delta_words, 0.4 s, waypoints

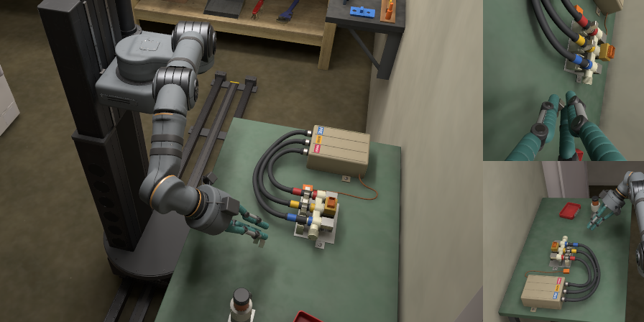R 62 946 655, 71 69 16, 44 -60 67, 14. Camera 1035, 1 73 68, 100 -2 0

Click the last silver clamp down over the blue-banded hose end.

R right 50 up 11 away 35 tipaway 13 cw 16 tipright 16 close 7
